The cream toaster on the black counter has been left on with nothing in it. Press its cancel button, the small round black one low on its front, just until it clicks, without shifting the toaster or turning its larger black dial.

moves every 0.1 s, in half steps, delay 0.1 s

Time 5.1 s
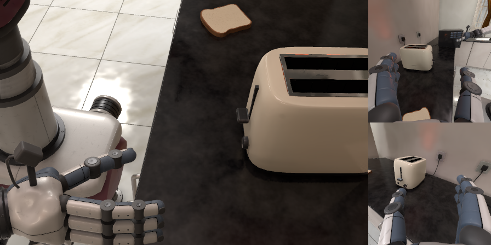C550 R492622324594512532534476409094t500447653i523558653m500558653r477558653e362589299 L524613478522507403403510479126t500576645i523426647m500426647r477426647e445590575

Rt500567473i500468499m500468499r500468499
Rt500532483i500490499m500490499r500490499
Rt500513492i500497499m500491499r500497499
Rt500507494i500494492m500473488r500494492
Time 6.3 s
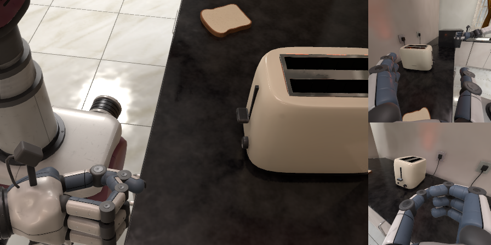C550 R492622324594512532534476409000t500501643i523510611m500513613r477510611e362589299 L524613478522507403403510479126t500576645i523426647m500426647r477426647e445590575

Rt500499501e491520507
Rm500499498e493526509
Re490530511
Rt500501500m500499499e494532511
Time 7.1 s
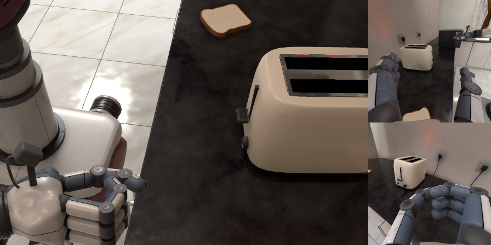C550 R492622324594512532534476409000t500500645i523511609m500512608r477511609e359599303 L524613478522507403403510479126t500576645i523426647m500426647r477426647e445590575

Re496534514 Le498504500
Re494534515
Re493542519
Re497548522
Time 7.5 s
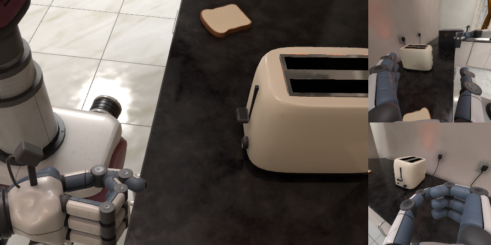C550 R492622324594512532534476409000t500500645i523511609m500511608r477511609e358606306 L524613478522507403403511479126t500576645i523426647m500426647r477426647e445590575

R509510507502502502500
R520520517503506505500
R532532531503510507500
R542542543505514509500
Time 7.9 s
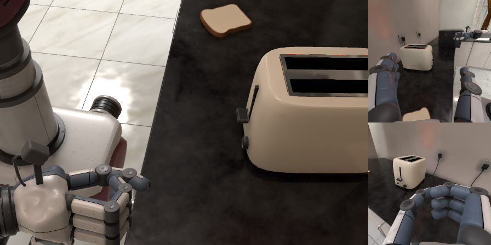C550 R494624325594513531533478408000t500500645i523511609m500511608r477511609e359610306 L524613478522507403403510479126t500576645i523426647m500426647r477426647e445590575

R548550558509516509500
R548556568510520512500e651414414
R545556574510522512500
R541556573510522512500e726426450
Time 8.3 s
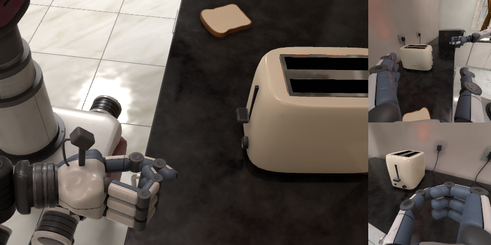C550 R503633337596518521524485404000t500500645i523511609m500511608r477511609e381595291 L524613478522507403403510479126t500576645i523426647m500426647r477426647e445590575

R537550575509522509500e741456488
R536550584511522510500
R535548590513522510500
R532546592513522508500
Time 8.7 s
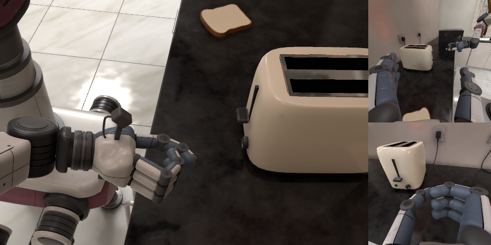C550 R510645353597524508510494401000t500500645i523511609m500511608r477511609e429585288 L524613478522507403403510479126t500576645i523426647m500426647r477426647e445590575

R528544593511522506500
R528544593511522506500
R530544594513522506500
R532544594514522504500
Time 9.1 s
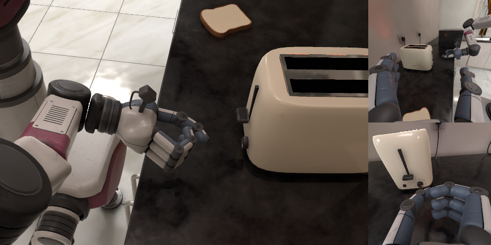C550 R516655372595529495494503400000t500500645i523511609m500511608r477511609e462598306 L524613478522507403403510479126t500576645i523426647m500426647r477426647e445590575

R534542584512518502500
R534538568508514501500
R531530547506510501500
R527524533504508501500e510530538
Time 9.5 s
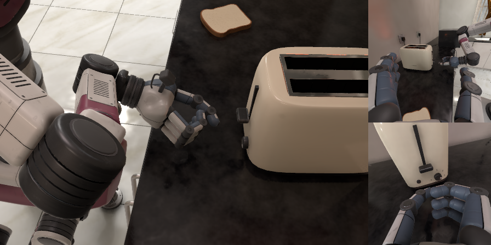C550 R523664389593532485480511403000t500500645i523511609m500511608r477511609e475612326 L524613478522507403403510479126t500576645i523426647m500426647r477426647e445590575

R517514519504504499500e503520521
R507506507
hold
hold
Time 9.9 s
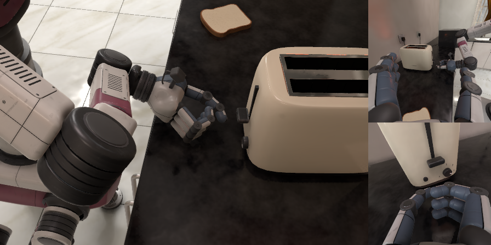C550 R527667394593532482476513404000t500500645i523511609m500511608r477511609e477617332 L524613478522507403403510479126t500576645i523426647m500426647r477426647e445590575

hold
R502500500
R506500501
R508500499
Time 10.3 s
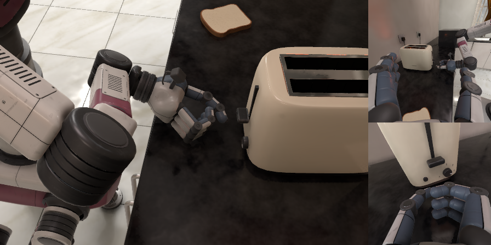C550 R527667394593532482477513404000t500500645i523511609m500511608r477511609e477617332 L524613478522507403403510479126t500576645i523426647m500426647r477426647e445590575

R508498499
R510498500
R510500500
R510500500
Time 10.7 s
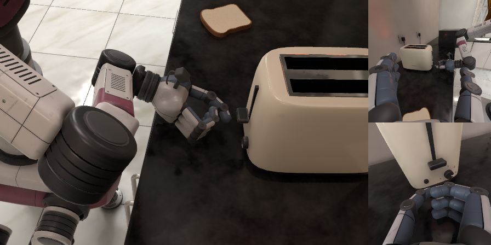C550 R529667394593532482477513404000t500500645i523511609m500511608r477511609e477616332 L524613478522507403403510479126t500576645i523426647m500426647r477426647e445590575

R510500500
R510500500
R510500500
R510498500
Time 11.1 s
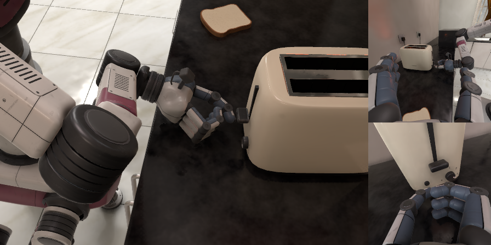C550 R531667394593532482477513404000t500500645i523511609m500511608r477511609e478616332 L524613478522507403403510479126t500576645i523426647m500426647r477426647e445590575

R510498500
R510500500
R510500500
R508500499
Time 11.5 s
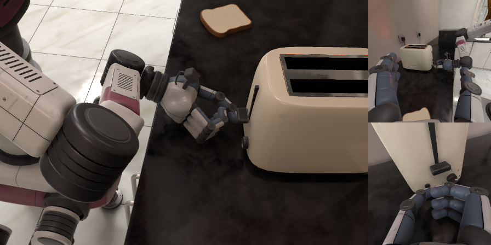C550 R533667394593532482477513404000t500500645i523511609m500511608r477511609e478615332 L524613478522507403403510479126t500576645i523426647m500426647r477426647e445590575

R508500499
R506500501
hold
hold
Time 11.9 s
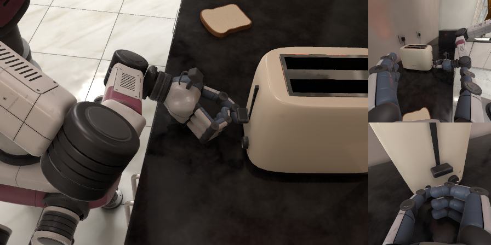C550 R535667394593532482477513404000t500501644i523511609m500511608r477511609e478615332 L524613478522507403403510479126t500576645i523426647m500426647r477426647e445590575

Rt500499501
R502500500
hold
R504500499
hold
Rt500498502
Rt500497502
hold
hold
R504500499t500496502
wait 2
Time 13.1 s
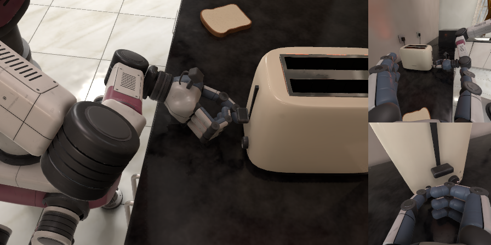C550 R535667394593532482477513404000t500502644i523511609m500511608r477511609e478615332 L524613478522507403403510479126t500576645i523426647m500426647r477426647e445590575

R502500500t500495502
R490500500499500504500
R474498500501500508500
R454492499504500515500t500498501
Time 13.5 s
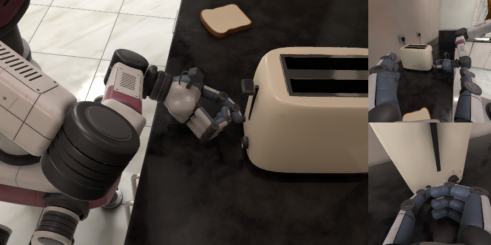C550 R534667394593533482477513404000t500500645i523511609m500511608r477511609e478614332 L524613478522507403403510479126t500576645i523426647m500426647r477426647e445590575

R438486498503500517500t500501499
R435480500503500517500t500502499
R443476501502500514500
R458478500502500510500
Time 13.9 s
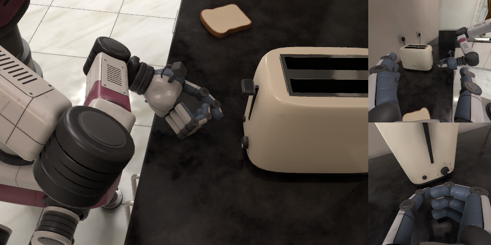C550 R523665393588544483475513404000t500498646i523511609m500511608r477511609e477613328 L524613478522507403403510479126t500576645i523426647m500426647r477426647e445590575

R470482499501500506500t500501500
R484490500
hold
R500500500
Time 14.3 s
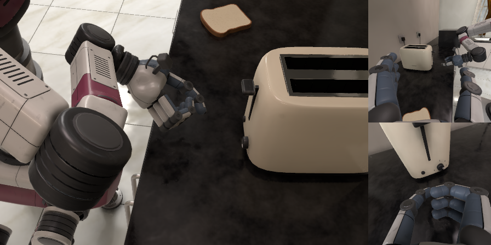C550 R516661393586548484475512404000t500499645i523511609m500511608r477511609e476612327 L524613478522507403403510479126t500576645i523426647m500426647r477426647e445590575

hold
hold
hold
hold
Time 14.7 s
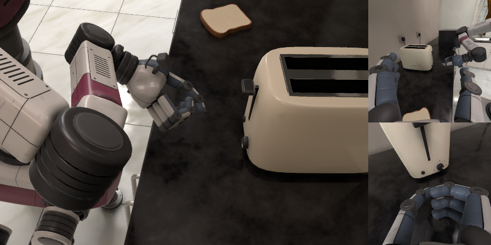C550 R516661393586548484475512404000t500500645i523511609m500511608r477511609e476612327 L524613478522507403403510479126t500576645i523426647m500426647r477426647e445590575

hold
hold
hold
hold
